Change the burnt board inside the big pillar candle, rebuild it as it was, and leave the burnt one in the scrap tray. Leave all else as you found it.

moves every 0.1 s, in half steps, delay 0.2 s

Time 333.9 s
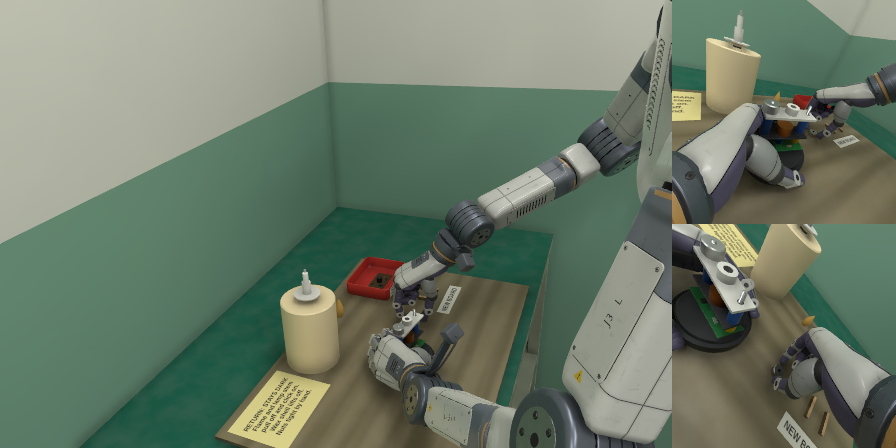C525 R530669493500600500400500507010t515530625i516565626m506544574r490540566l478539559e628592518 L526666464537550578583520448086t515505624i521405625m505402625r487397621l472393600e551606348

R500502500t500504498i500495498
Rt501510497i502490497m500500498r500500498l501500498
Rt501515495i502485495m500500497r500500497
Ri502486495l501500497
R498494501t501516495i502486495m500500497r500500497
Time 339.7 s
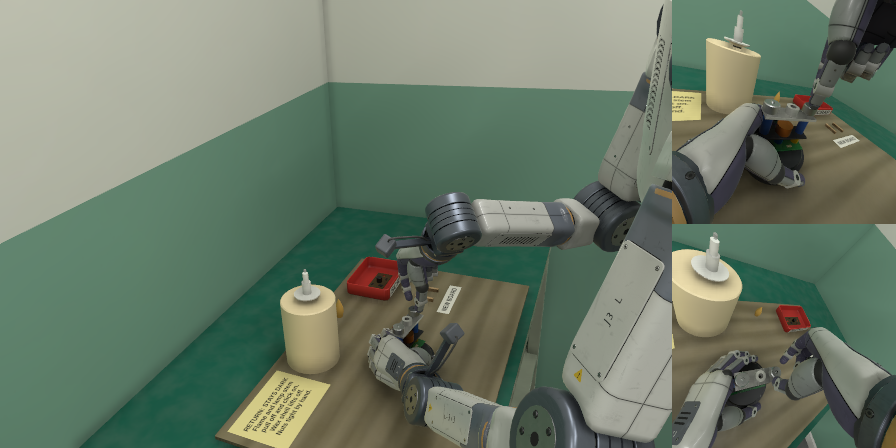C525 R527642468500600500468500595012t514527624i515566626m506543569r490540561l478539556e611610476 L526666464537550578583520448086t515504624i521405625m505402625r487397621l472393600e551606348

R498500501500436500500e533492572
R501502502500426500500i500494500
R503500501500452500500t501503499i501496499
R502500499t501513496i502486495m500500498r500500498l500500498
R499500498t501504499i501494499m499500500r499500500l500500499
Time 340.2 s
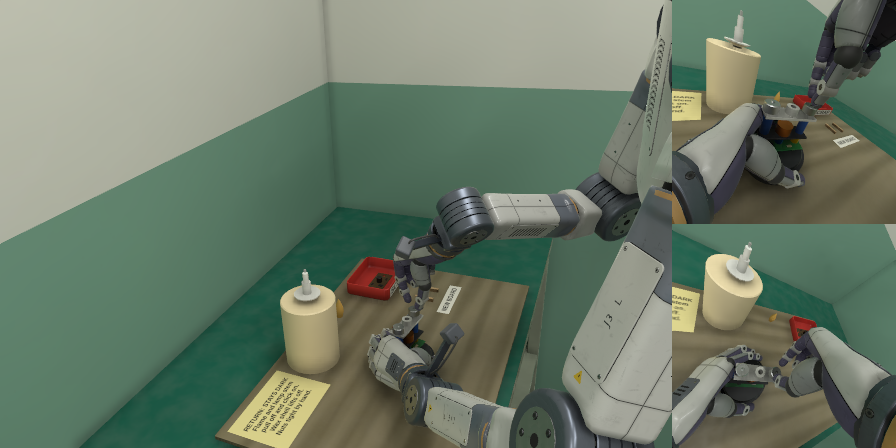C525 R527642468500600501437500578004t515533624i515560626m506544574r490540566l479539560e616608487 L526666464537550578583520448086t515504624i521405625m505402625r487397621l472393600e551606348

Rt501512496i502488496m500500498r500500498l500501498
R498500501500494500500t501510497i502491497m500500497r500500497l501500497
R499500503500458500500t500496502i499507502m500500501r500500501l500500501
R501500502500418500500e530466593
R501502502500392500500r500500502l500500502
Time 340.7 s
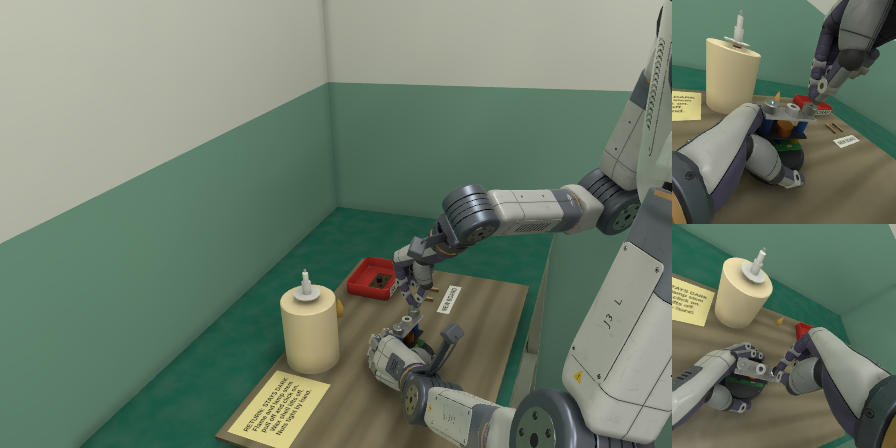C525 R527642468500600501432500573000t515541622i517551623m506544571r490540563l479539557e617607490 L526666464537550578583520448086t515504624i521405625m505402625r487397621l472393600e551606348

R500502500498386501500r500500501l500500501
R500500500498386501500
R500498500498388501500e483412609
R500500500497392499500
R499500503497396499500
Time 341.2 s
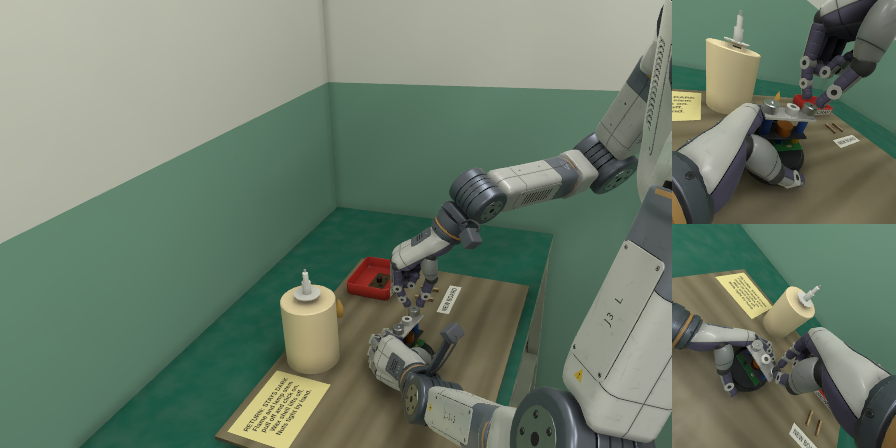C525 R527642468500600501400500493000t515536625i516558626m506544574r490540566l478539559e620591518 L526666464537550578583520448086t515504624i521405625m505402625r487397621l472393600e551606348

R499500503497400499500
R498498504498404501500
R497498502498404501500
R498500501500402500500
R499500498499396498500
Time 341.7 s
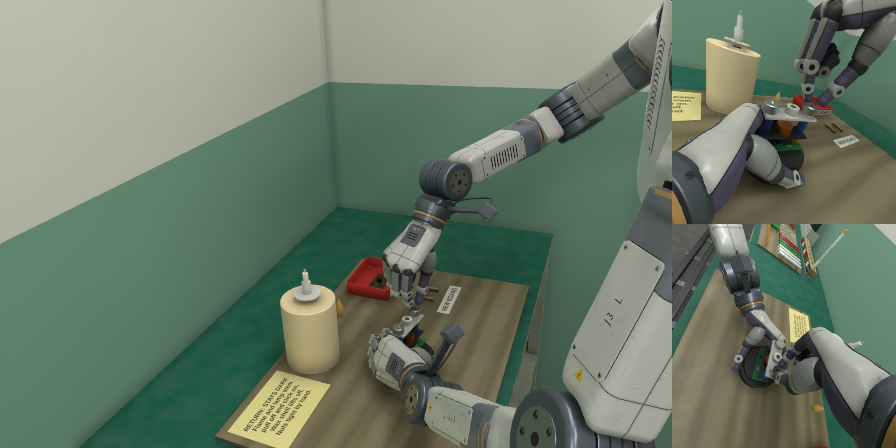C525 R527642468500600501439500420000t515536625i516558626m506544574r490540566l478539560e607575529 L526666464537550578583520448086t515504624i521405625m505402625r487397621l472393600e551606348

R499500498499392498500
R499500498499388498500
R499500498500386500500
R497500499500386500500e405482443
R498500501502386499500
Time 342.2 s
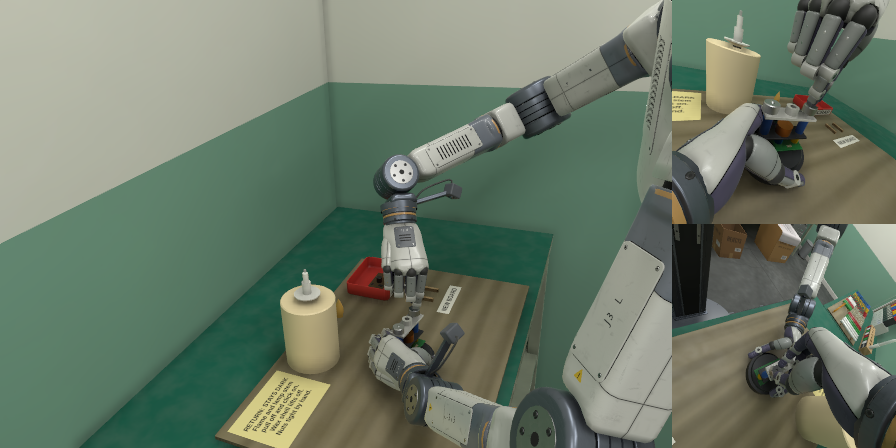C525 R527642468500600500524500403000t515536625i516558626m506544574r490540566l478539560e587573521 L526666464537550578583520448086t515504624i521405625m505402625r487397621l472393600e551606348

R498500501502386499500e413468440
R500502500502386499500
R498500501503386501500
R500502500503386501500e448476450
R500502500503396501500
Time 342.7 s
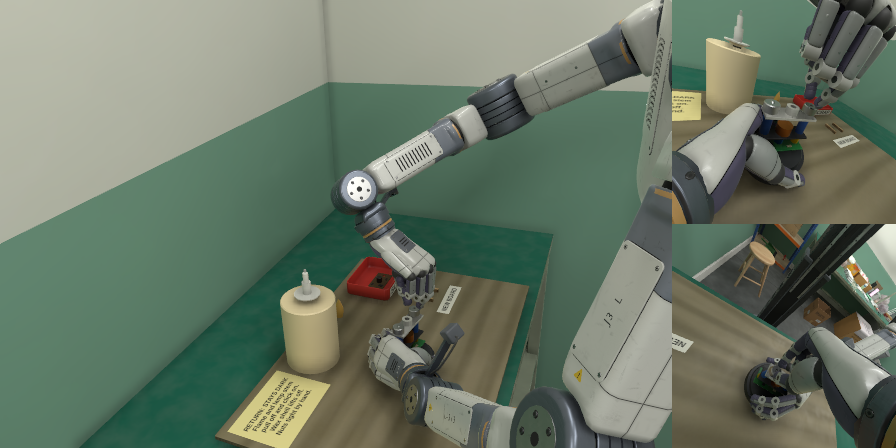C525 R527642468500600499593499464000t515536625i516558626m506544574r490540566l478539560e568567507 L526666464537550578583520448086t515504624i521405625m505402625r487397621l472393600e551606348

R500512500502432499500
R500518500502482499500
R499516503500546500500
R499512503500594500500
R499512503500620500500e547526546
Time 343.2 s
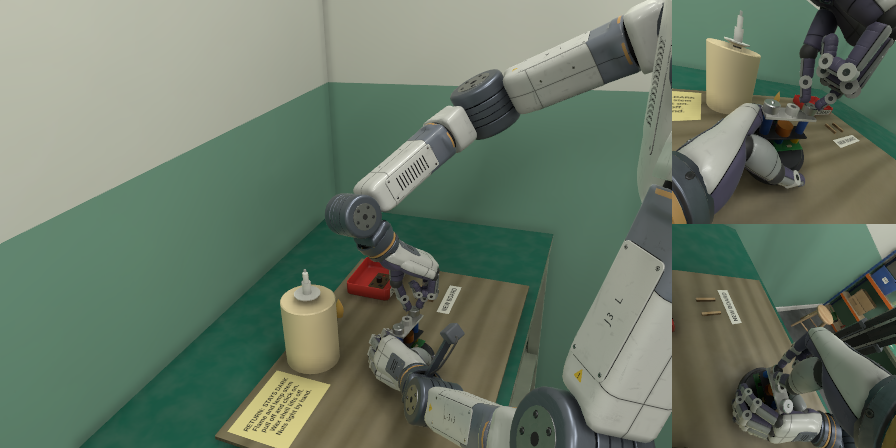C525 R527643467501600500598499518000t515536625i516558625m506544574r490540566l478539560e563566502 L526666464537550578583520448086t515504624i521405625m505402625r487397621l472393600e551606348

R498512501500626500500e561528556
R498512501499626503500t499499500i499502501e578532564
R498512501499626503500
R498512501498628501500i499503501
R499512503500628500500
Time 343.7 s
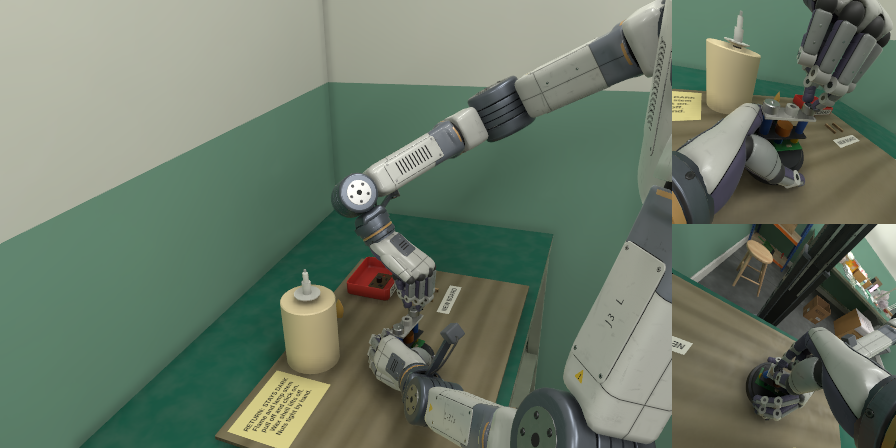C525 R527643467500600500570500429001t515535625i516557625m506544574r490540566l478539560e578572515 L526666464537550578583520448085t515504624i521405625m505402625r487396621l472393600e551606348

R498512504500628500500i499504501e605514558
R498512504500622500500t500501499i499505501
R499512506498612501500
R501512504498598501500i499506501e564496528
R499512503500592500500e553502515
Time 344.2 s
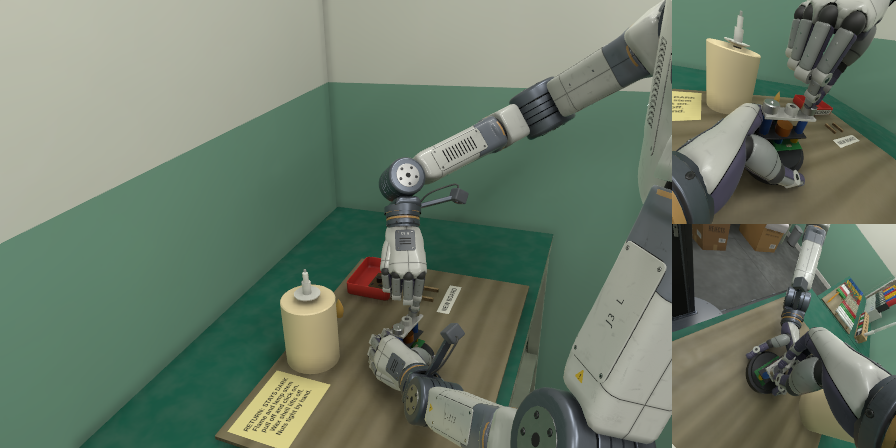C525 R527644467500600500475500403001t515534624i516556625m506544574r490540566l478539560e601575528 L526665464537550578583520448085t515504624i521405625m505401625r487396621l472393600e551606348

R501510502500590500500t501506498i500497499m500500499r500500499l501500499e552522499
R501510502500590500500t502514496i502489496m500500497r500500497l501500498
R501510502500596500500t503523492i504480492l501500497
R501510502500608500500t504526489i505476488m500500497r500500497
R499510503498616501500t504523490i504478490m500500497r500500497l501500497
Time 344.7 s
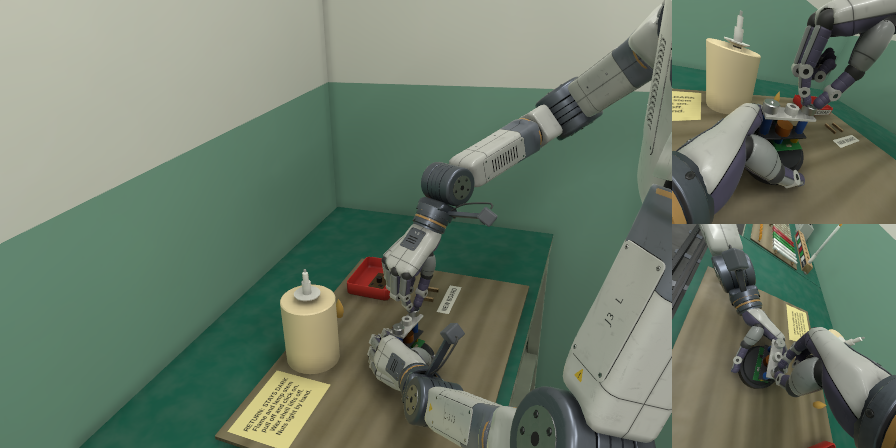C525 R527644467500600500416500447000t514537623i516556624m506544572r490540564l479539558e613581527 L526665464537550578583520448085t515504624i521405625m505401625r487396621l472393600e551606348

R499510503498622501500t503519492i503483492m500500497r500500497
R499510503500626500500t503513495i502488495m500500497r500500497l500500498
R502510503502628499500t503509497i501493497m500500497r500500497l500500498e484578370
R502510503500626500500t504506498i501496498m500500497l500500498e467562369
R501510502500626500500t503504499i500498499m500500497r500501498l500501498e453546366
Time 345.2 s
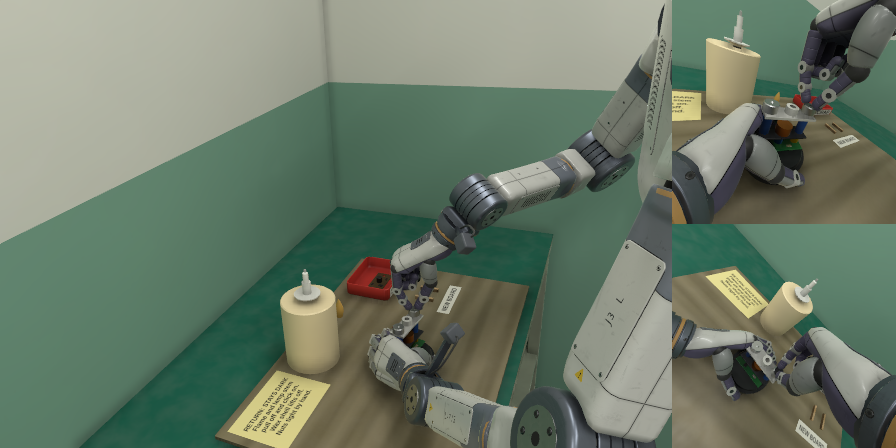C525 R527644467500600500408500540000t512537623i516554624m506544568r490540560l479539554e618602501 L526666464537550578583520448085t515504624i521405625m505402625r487396621l472393600e551606348

R503504501500604500500m500500497e454528386
R502494499502562499500m500500499r499502500l500502500
R503490501502524499500m500500501l500501501
R501492502m500499503r500501502l500500502
R501496502t501502500i500498500r500500502
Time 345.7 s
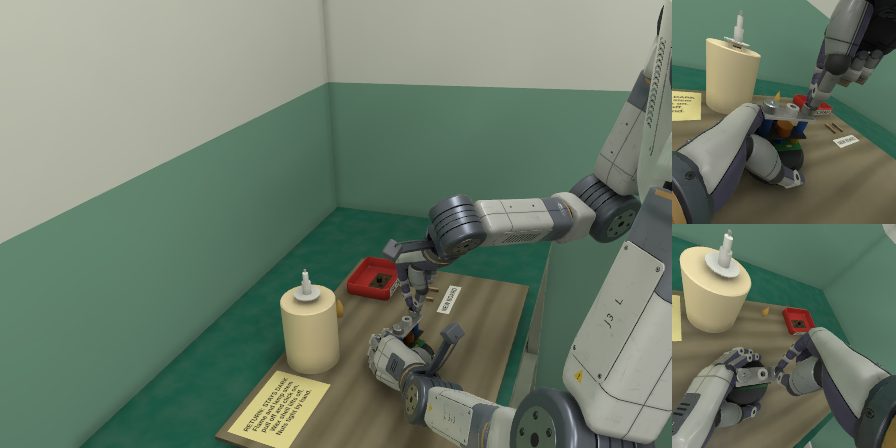C525 R527643467500600501463499593000t515540623i517554624m506545565r490541558l479541552e610609481 L526666464537550578583520448085t515504624i521405625m505402625r487397621l472393600e551606348

Rt501503499i501496499r500500501
Rt500495502i499505502m500500503r500500502l500499502
R498500501500496500500
R498500501500458500500r500500502
R501500502500414500500m500500502r500500502l501500502e541480592
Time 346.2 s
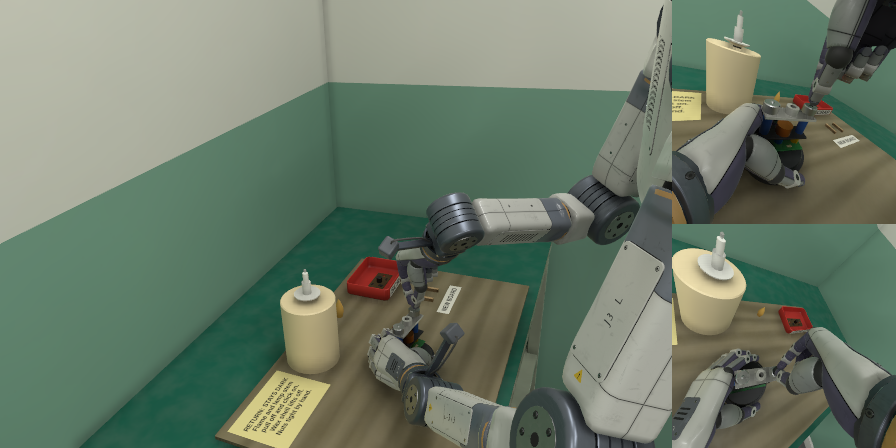C525 R527642467500600501464499593000t515539623i516555624m506543569r490541561l478540555e610608481 L526666464537550578583520448085t515504624i521405625m505402625r487397621l472393600e551606348

R502502503500384500500m500500502r500500502
R501500502498376501500m500500502r500500502e544446636
R500500500497376499500m500500502r500500502l500500502
R502500499497376499500m500500502
R502500499498378501500m500500502r500500502e494408614
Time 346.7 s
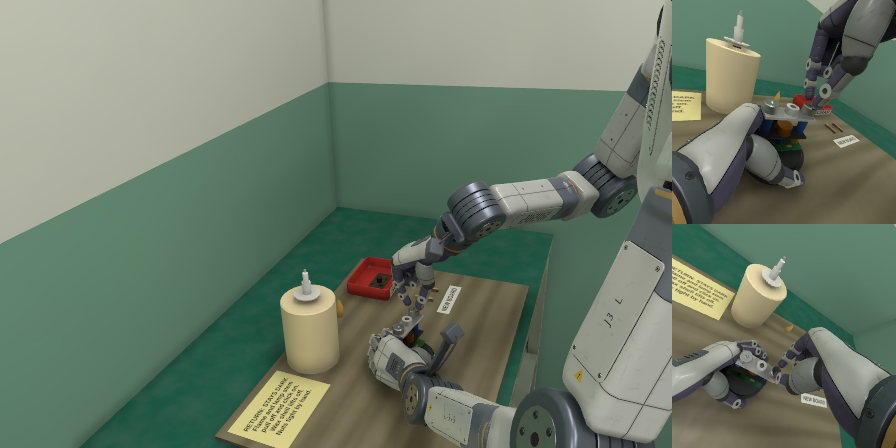C525 R527642468500600501409500542001t515535625i516558625m506544572r490541564l479540557e619599507 L526666464537550578583520448085t515504624i521405625m505402625r487397621l472393600e551606348

R500498500498380501500r500499501l500500501
R499498503498390501500r500499501
R498498504497400499500
R498500501497408499500
R497498502498412501500
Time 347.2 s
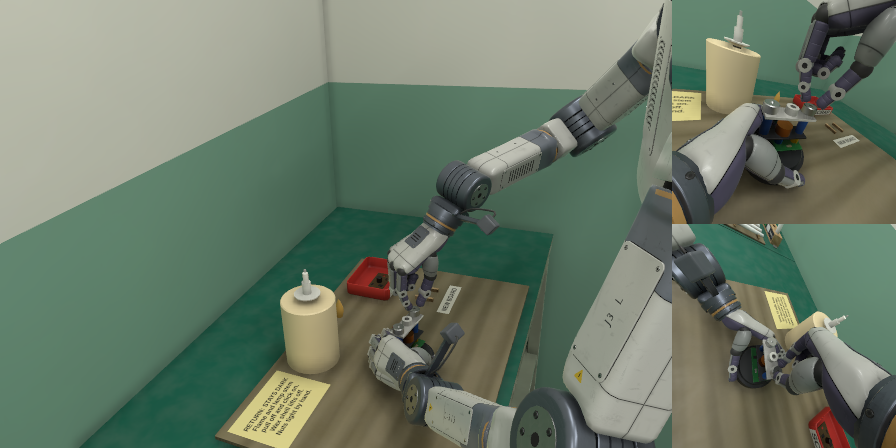C525 R527643467500600501415501447001t515535625i516558625m506543574r490540566l478539559e612578529 L526666464537550578583520448085t515504624i521405625m505402625r487397621l472393600e551606348

R497498502498412501500
R498498501499408498500
R500500500499396498500
R499500498499384498500
R499500498498378501500e400490446
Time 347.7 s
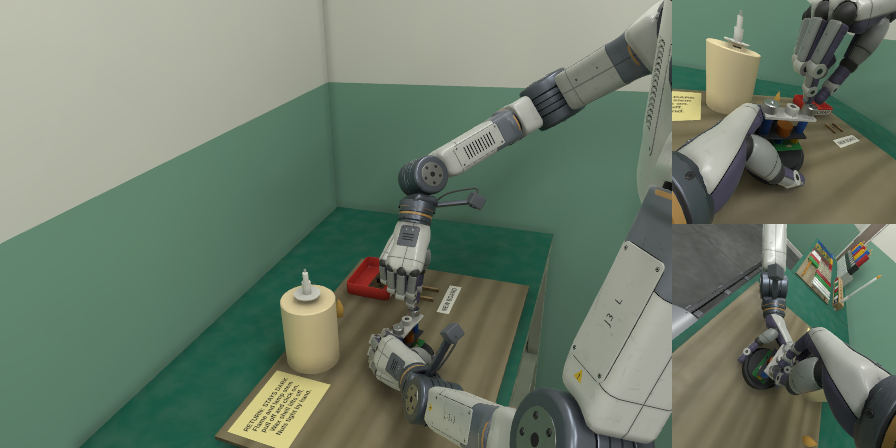C525 R527642468500600501476501403001t515535625i516558625m506543574r490540566l478539560e596571528 L526666464537550578583520448085t515504624i521405625m505402625r487397621l472393600e551606348

R499498498500374500500
R498500501500376500500
R499500498502376499500e406476430
R500500500502376499500
R498500501503378501500e431470438
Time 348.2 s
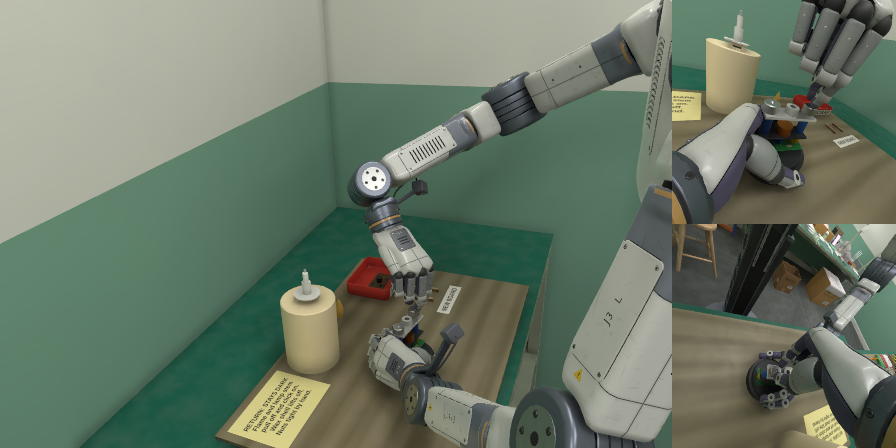C525 R527642468500600499570499429001t515535625i516558625m506543574r490540566l478539560e574568513 L526666464537550578583520448085t515504624i521405625m505402625r487397621l472393600e551606348

R498502501503376501500
R498504501503394501500
R501514502502436499500
R501518502502494499500
R499516503502556499500e514514510
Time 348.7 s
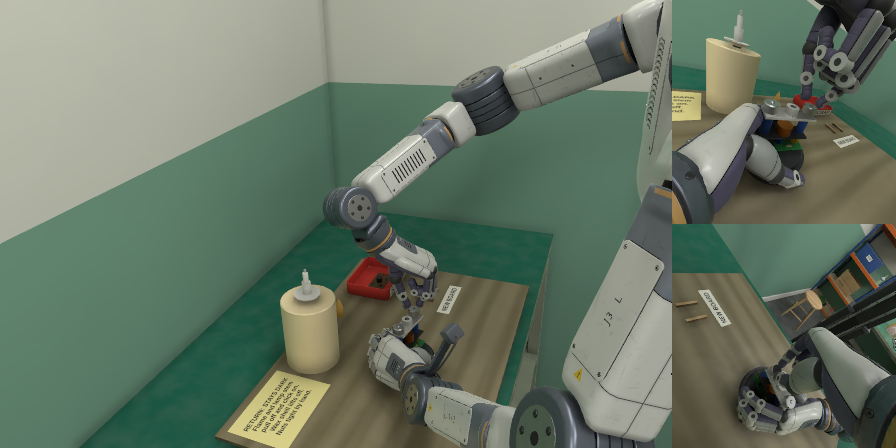C525 R527643467500600499598500517001t515535625i516558625m506543574r490540566l478539560e562563502 L526666464537550578583520448085t515504624i521405625m505402625r487397621l472393600e551606348

R498512501501600502500e531520532
R498512501501620502500
R498512501498624501500i500502501
R498512501498626501500
R499512503500626500500
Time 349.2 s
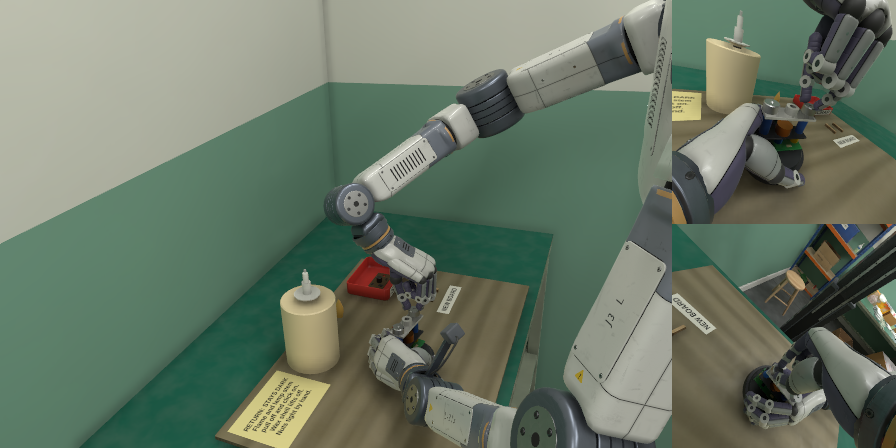C525 R527644467501600500591500459000t515535625i516558625m506543574r490540566l478539560e570568510 L526666464537550578583520448085t515504624i521405625m505402625r487396621l472393600e551606348

R499512503500628500500
R499512503500628500500t501500499i499503501
R499512503501626502500e602510557
R499512503501620502500i499504501
R499512503498610501500e589514530
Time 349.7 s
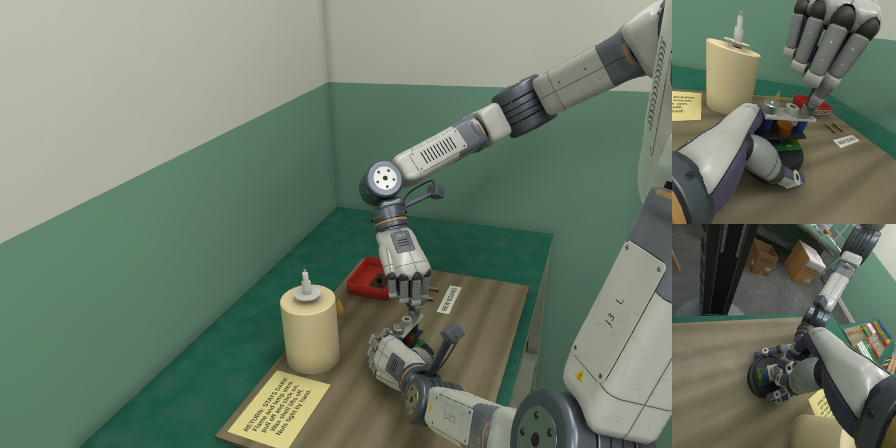C525 R527644467501600500511500401001t515534624i516557625m506543574r490540566l478539560e592572525 L526666464537550578583520448085t515504624i521405625m505402625r487396621l472393600e551606348

R501512504498600501500t500501500i499505501e578524513
R502512503500594500500e569530503
R501510502500592500500i498507502
R501510502500592500500
R501510502500598500500i498507502
